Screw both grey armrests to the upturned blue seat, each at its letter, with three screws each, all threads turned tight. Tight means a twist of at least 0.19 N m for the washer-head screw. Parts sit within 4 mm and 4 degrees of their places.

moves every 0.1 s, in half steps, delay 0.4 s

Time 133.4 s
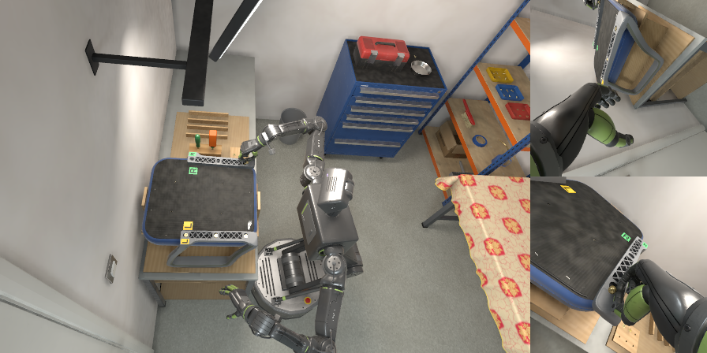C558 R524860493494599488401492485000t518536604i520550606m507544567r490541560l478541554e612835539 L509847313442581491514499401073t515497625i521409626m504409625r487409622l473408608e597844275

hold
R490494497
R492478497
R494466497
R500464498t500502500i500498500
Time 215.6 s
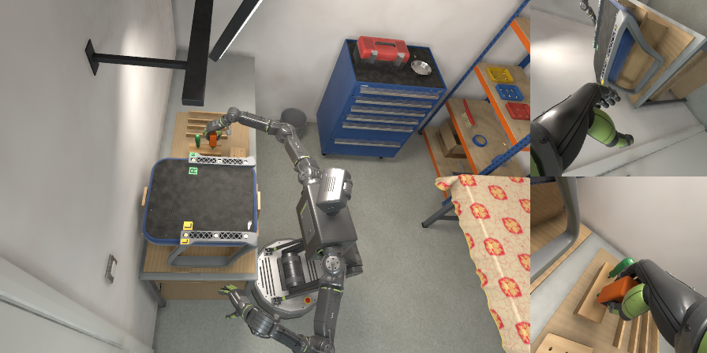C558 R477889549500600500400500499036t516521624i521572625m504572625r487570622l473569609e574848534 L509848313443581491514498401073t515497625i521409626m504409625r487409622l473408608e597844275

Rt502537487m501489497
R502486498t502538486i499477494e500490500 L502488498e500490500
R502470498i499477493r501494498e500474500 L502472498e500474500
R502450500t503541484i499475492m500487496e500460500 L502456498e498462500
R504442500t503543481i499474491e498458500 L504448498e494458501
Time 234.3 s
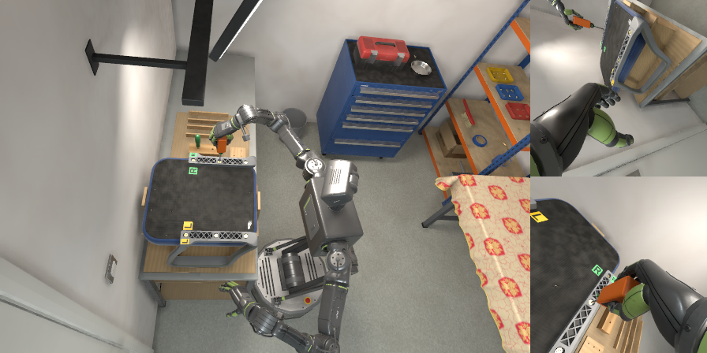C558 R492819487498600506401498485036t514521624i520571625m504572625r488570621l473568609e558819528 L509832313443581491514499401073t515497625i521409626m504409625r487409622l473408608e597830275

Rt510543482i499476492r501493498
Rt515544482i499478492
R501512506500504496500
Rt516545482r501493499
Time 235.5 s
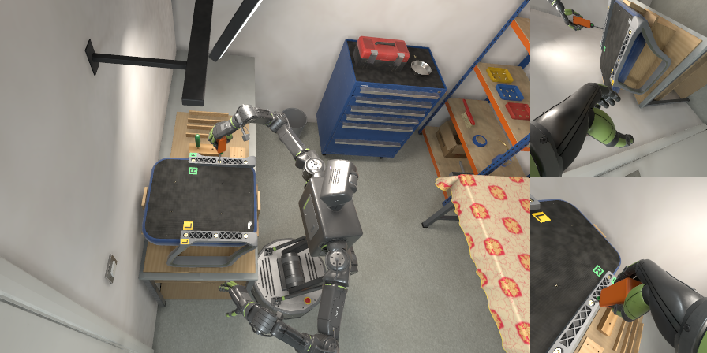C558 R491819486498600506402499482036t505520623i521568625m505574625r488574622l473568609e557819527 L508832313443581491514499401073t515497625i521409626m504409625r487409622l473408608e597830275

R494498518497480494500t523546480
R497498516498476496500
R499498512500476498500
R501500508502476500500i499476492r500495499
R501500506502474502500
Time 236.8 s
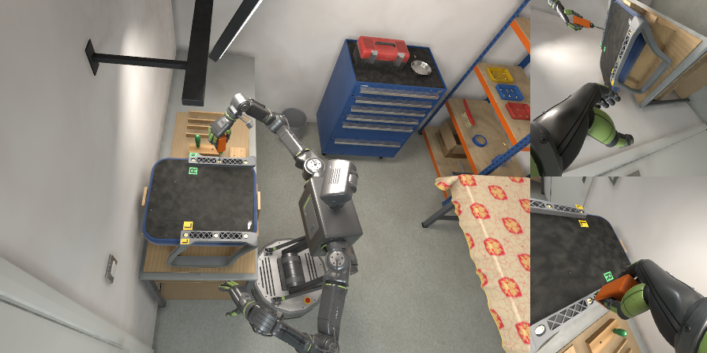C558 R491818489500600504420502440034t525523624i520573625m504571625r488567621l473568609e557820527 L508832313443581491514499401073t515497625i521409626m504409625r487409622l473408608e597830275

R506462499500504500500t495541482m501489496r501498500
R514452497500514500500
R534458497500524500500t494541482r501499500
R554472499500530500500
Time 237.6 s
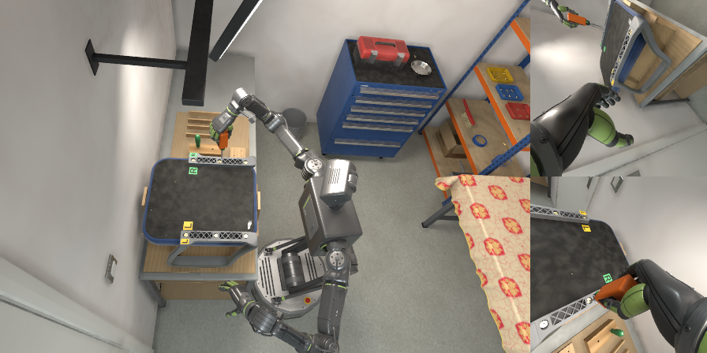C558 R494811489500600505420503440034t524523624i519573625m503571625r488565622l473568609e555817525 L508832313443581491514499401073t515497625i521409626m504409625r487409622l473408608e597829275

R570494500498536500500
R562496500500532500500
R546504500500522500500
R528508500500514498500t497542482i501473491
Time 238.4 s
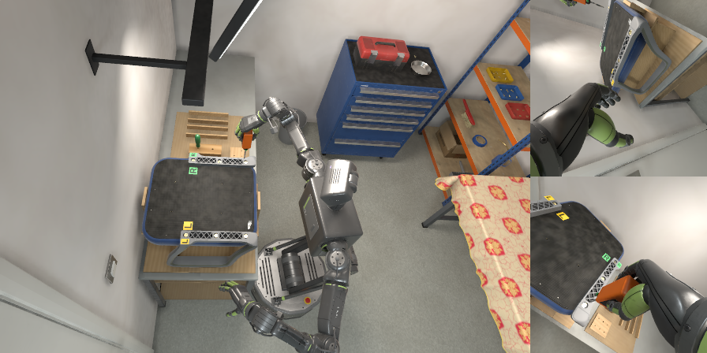C558 R522809490501600504401502486035t518522624i519572625m504572625r487568622l473568609e571816534 L509832313443581491514499401073t515497625i521409626m504409625r487409622l473408608e597830275

hold
hold
Rt503543482r501492498
hold
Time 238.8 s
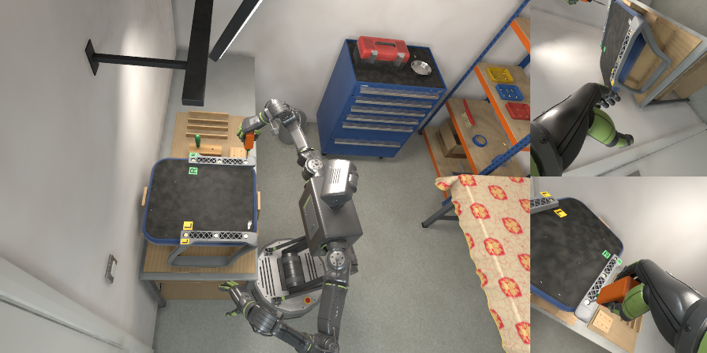C558 R523811490502600504401503489036t513521624i522571625m504572625r488570622l473568609e573816535 L508832313443581491514499401073t515497625i521409626m504409625r487409622l473408608e596830275

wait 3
Rt504543482i498475491
hold
hold
R502508496
R503520494
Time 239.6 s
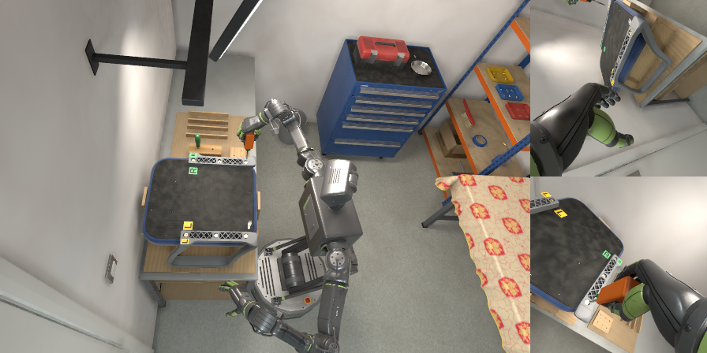C558 R523811490502600504401503489036t513521624i522570625m504572625r488570622l473568609e572816535 L509832313443581491514499401073t515497625i521409626m504409625r487409622l473408608e597830275

R504522496
R504516498
R502510498
R502506500
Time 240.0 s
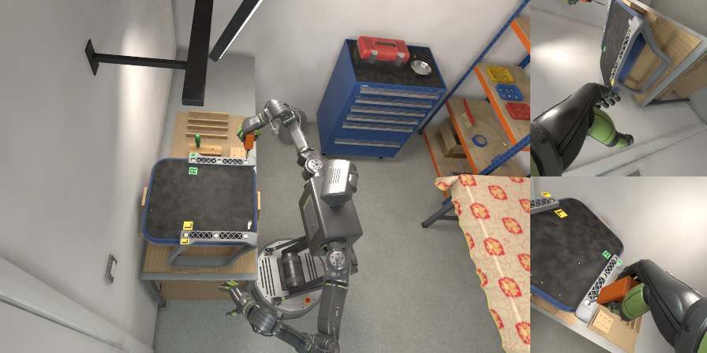C558 R523811490502600504401503489036t514521624i520571625m504572625r488570622l473568609e573817535 L509832313443581491514499401073t515497625i521409626m504409625r487409622l473408608e597830275

R502508500
R502510500
R502512498500500500500
R502516500t505543482r501493498
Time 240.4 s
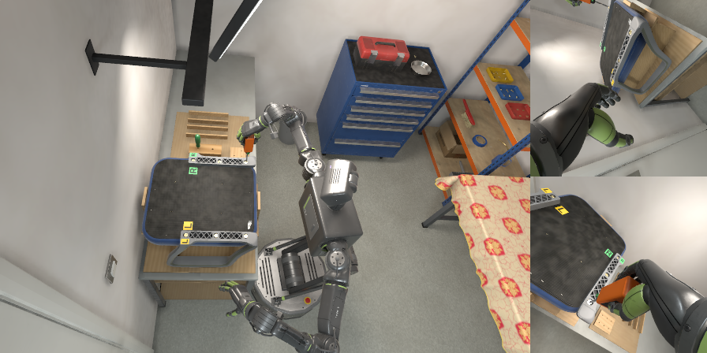C558 R523816489502600504401503489036t514521624i520571625m504572625r488570622l473568609e577817536 L509832313443581491514499401073t515497625i521409626m504409625r487409622l473408608e597830275

R502518502
hold
R500518502500502498500t505545481i500476492m500488496r500495499
hold
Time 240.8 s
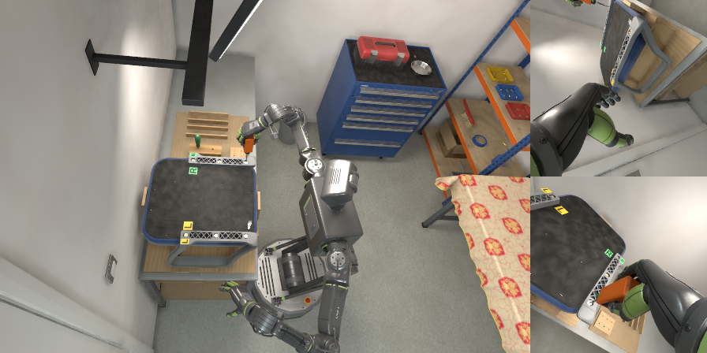C558 R523817489501600504401502489036t514521624i520570625m504572625r488569622l473568609e579817537 L509832313443581491514499401073t515497625i521409626m504409625r487409622l473408608e597830275

hold
hold
R500518504
R500518504
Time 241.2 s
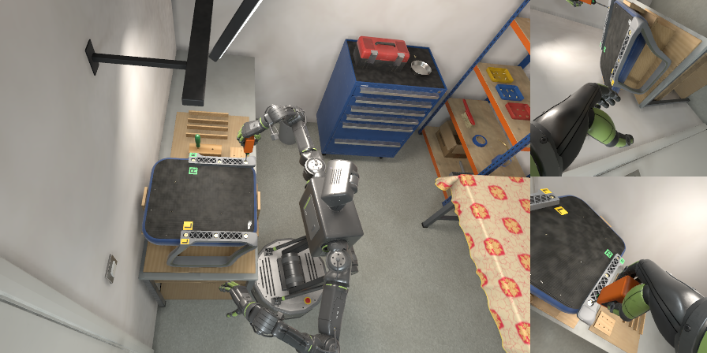C558 R523817488500600504401501489036t515520624i520570625m504571624r487568621l473568609e580817537 L509832313443581491514499401073t515497625i521409626m504409625r487409622l473408608e597830275

hold
hold
R498518504500502498500
R500518504
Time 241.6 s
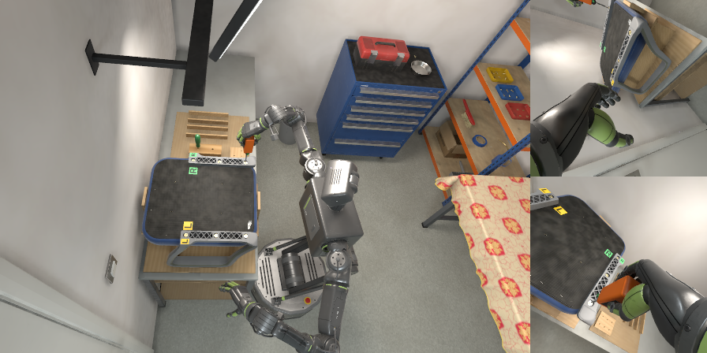C558 R523817488500600504401501490036t515521624i521571625m504572624r487569621l473568609e580817537 L509832313443581491514499401073t515497625i521409626m504409625r487409622l473408608e597830275

hold
hold
hold
R500518504
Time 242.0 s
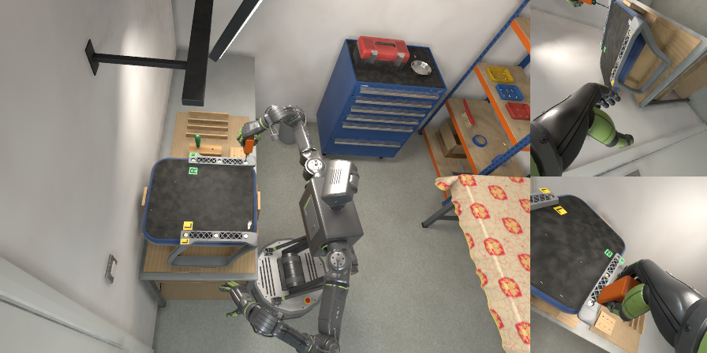C558 R523817488500600504400501490036t515521624i521571625m504572624r487569621l473568609e580817537 L509832313443581491514499401073t515497625i521409626m504409625r487409622l473408608e597830275

R500518504500502496500
hold
hold
hold
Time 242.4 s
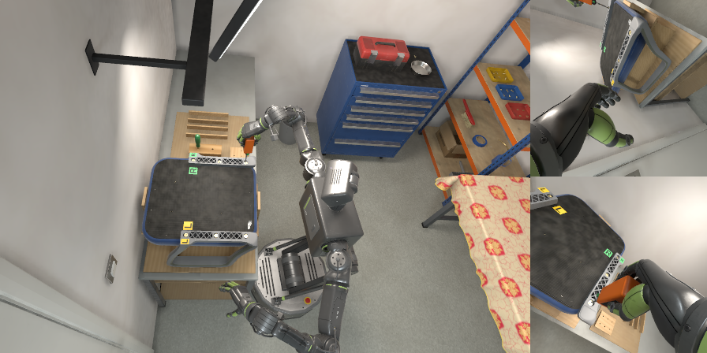C558 R523818488500600504400501491036t515521624i521571625m504572624r487569621l473568609e581817537 L509832313443581491514499401073t515497625i521409626m504409625r487409622l473408608e597830275

hold
R502516502
R500518502
R500518504500502498500
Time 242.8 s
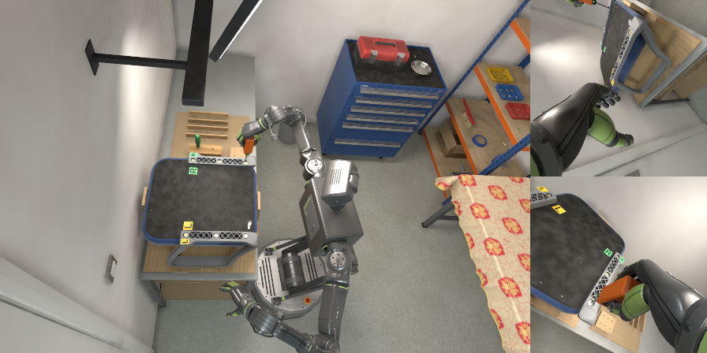C558 R523818489501600504400501492036t515521624i521571625m504572624r487569621l473568609e580817537 L509832313443581491514499401073t515497625i521409626m504409625r487409622l473408608e597830275

hold
hold
hold
hold
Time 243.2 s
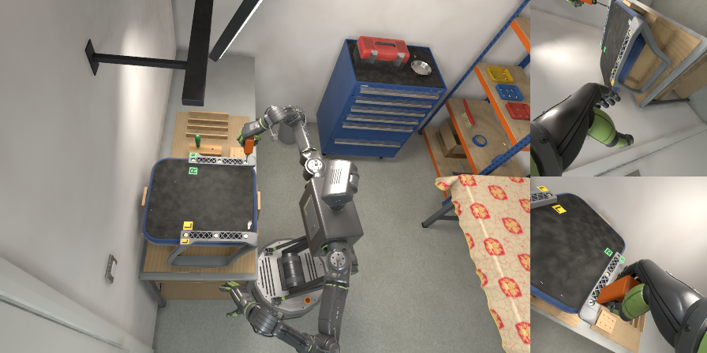C558 R523818488501600504400502492036t515521624i521571625m504572624r487569621l473568609e580817537 L509832313443581491514499401073t515497625i521409626m504409625r487409622l473408608e597830275

R502510502
hold
R502510500502502498500
hold
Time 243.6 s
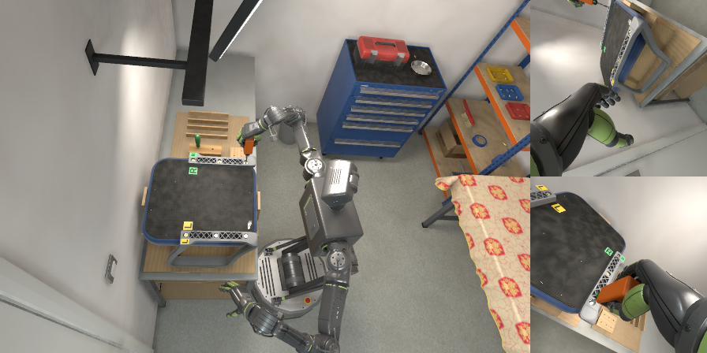C558 R523819489502600503400502493036t516521624i521571625m504572625r487569621l473568609e581817537 L509832313443581491514499401073t515497625i521409626m504409625r487409622l473408608e597830275

R504508502
hold
hold
hold
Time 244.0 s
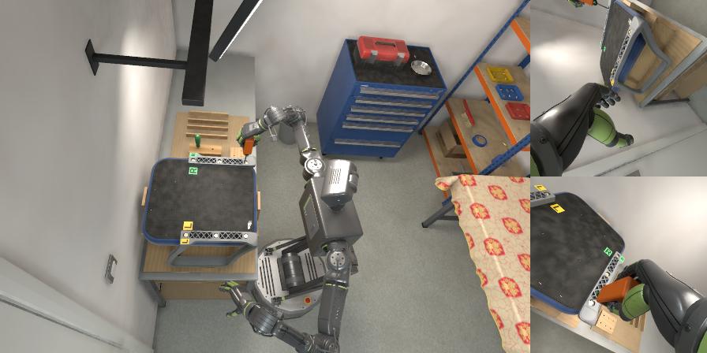C558 R523819489501600504400501493036t516521624i521571625m504572625r487569621l473568609e581817537 L509832313443581491514499401073t515497625i521409626m504409625r487409622l473408608e597830275

hold
R502508502500502496500
hold
hold
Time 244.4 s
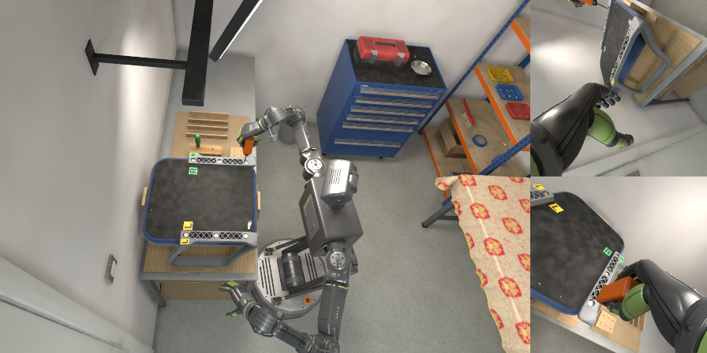C558 R523819489501600504400501493036t516521624i521571625m504572624r487569621l473568609e581817537 L509832313443581491514499401073t515497625i521409626m504409625r487409622l473408608e596830275

hold
hold
hold
hold
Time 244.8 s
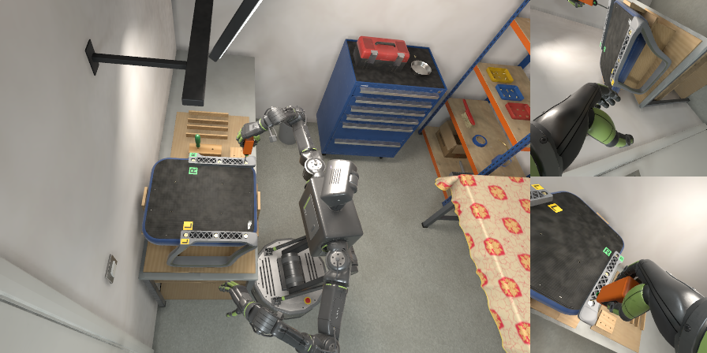C558 R523819489501600504400501494036t516521624i521571625m504572624r487569621l473568609e581817537 L509832313443581491514499401073t515497625i521409626m504409625r487409622l473408608e596830275

hold
R504494502
R504480502
R504468502500498498500
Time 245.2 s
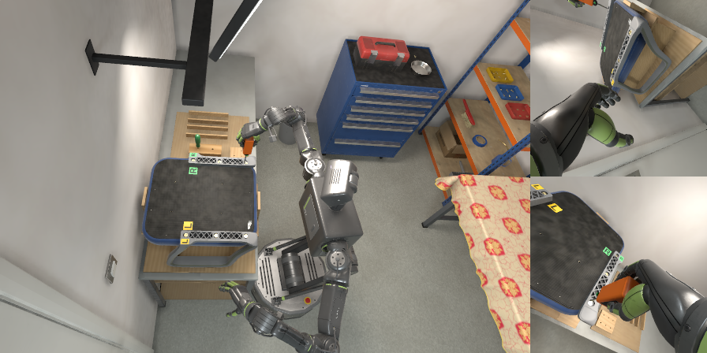C558 R523819489501600504400501494036t516521624i521571625m504572624r487569621l473568609e581817537 L509832313443581491514499401073t515497625i521409626m504409625r487409622l473408608e597830275

R506466503498494498500
R508468505498492498500
R507474507498492500500
R506484503
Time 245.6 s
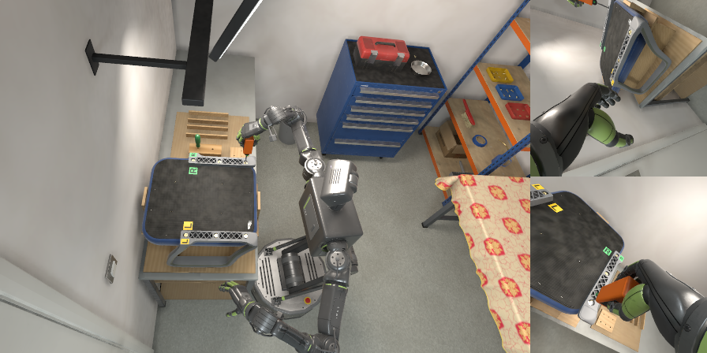C558 R523818489502600504400502494036t516521624i521571625m504572625r487569621l473568609e579817537 L509832313443581491514499401073t515497625i521409626m504409625r487409622l473408608e597830275

R504494500500498500500
hold
hold
R502496500
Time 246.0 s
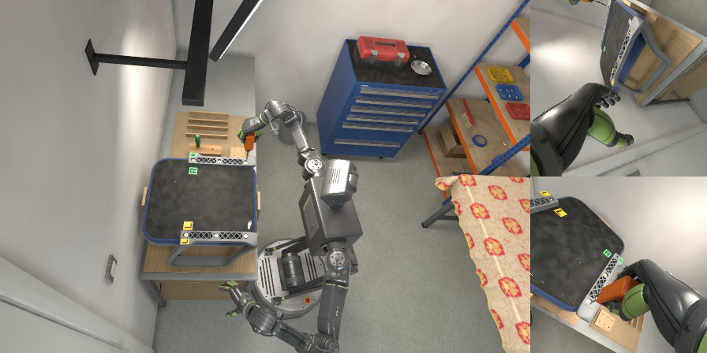C558 R524812490503600503401503489036t516521624i521571625m504572625r487569621l473568609e575817536 L509832313443581491514499401073t515497625i521409626m504409625r487409622l473408608e597830275

hold
hold
hold
hold
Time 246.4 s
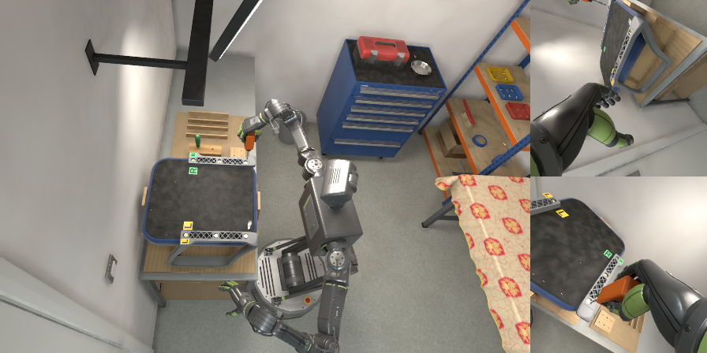C558 R524812490503600502401503488036t516521624i521571625m504572625r487569621l473568609e575817536 L509832313443581491514499401073t515497625i521409626m504409625r487409622l473408608e597830275

hold
R503504494t503544482i499475492r501494499
R501510490
R501512492
R502508496
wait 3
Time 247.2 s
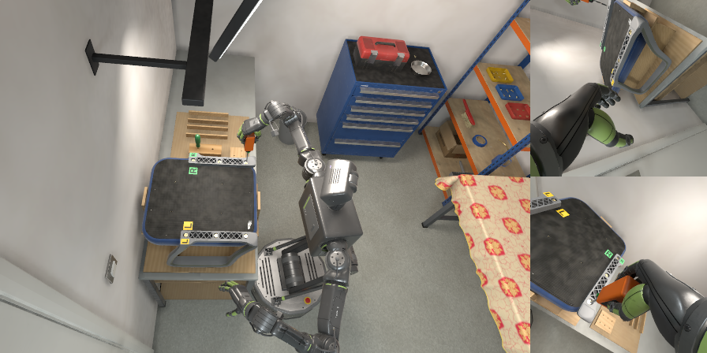C558 R523814489503600503401503488036t516521624i520571625m504572625r487568622l473568609e575817536 L509832313443581491514499401073t515497625i521409626m504409625r487409622l473408608e597830275

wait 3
Rt502544481r501493498
hold
hold
R500500500
R500502500
R502502500
R502502500
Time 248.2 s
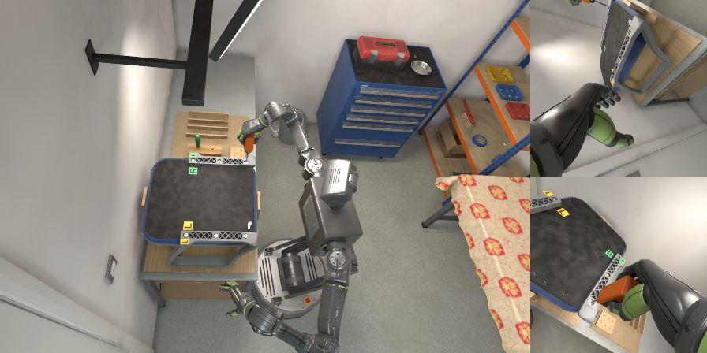C558 R524815489503600502401503488036t516521624i520571625m504572625r487568622l473568609e577817536 L509832313443581491514499401073t515497625i521409626m504409625r487409622l473408608e597830275

R502502500
R502502500
R504500500t501543482
hold
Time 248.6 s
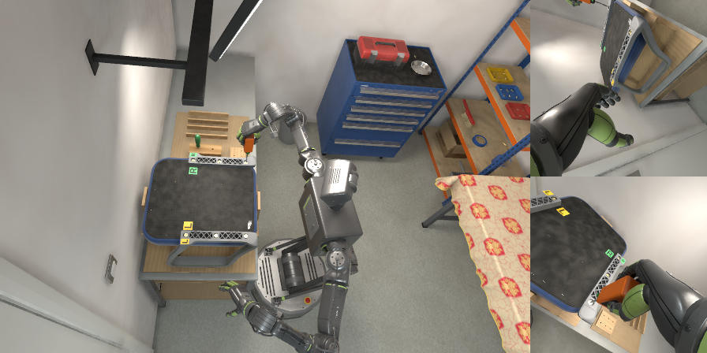C558 R523816489503600503401503488036t516521624i520571625m504572625r487568622l473568609e578817536 L509832313443581491514499401073t515497625i521409626m504409625r487409622l473408608e597830275

R502498500
R502498500
R502500500
R504504500
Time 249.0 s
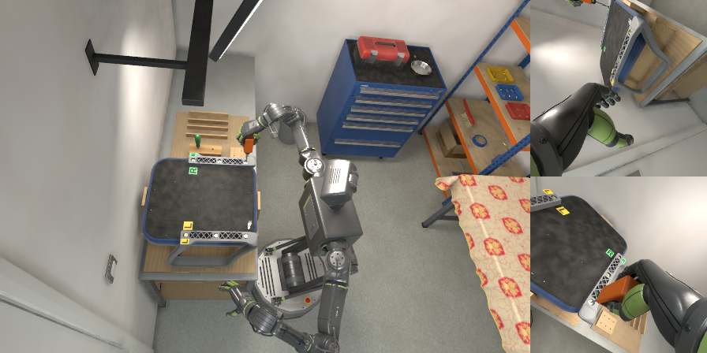C558 R523817489503600503401503488036t516521624i520571625m504572625r487568622l473568609e579817537 L509832313443581491514499401073t515497625i521409626m504409625r487409622l473408608e597830275

R504506500
R504506500500502500500
R502506498
hold
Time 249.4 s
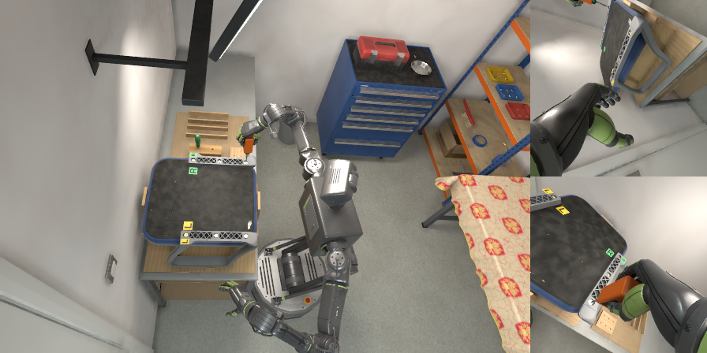C558 R523818489503600502401503488036t515521624i520571625m504572625r487568622l473568609e580817537 L509832313443581491514499401073t515497625i521409626m504409625r487409622l473408608e597830275

hold
R502506502
hold
hold
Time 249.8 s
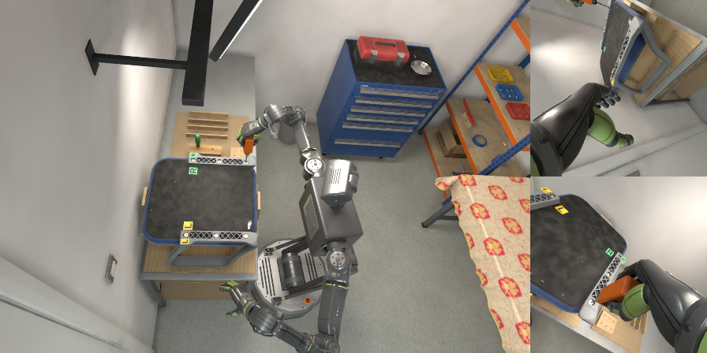C558 R523818489502600502401503489036t515521624i520571625m504572625r487568622l473568609e582817537 L509832313443581491514499401073t515497625i521409626m504409625r487409622l473408608e597830275

R504506500500502498500
hold
hold
hold
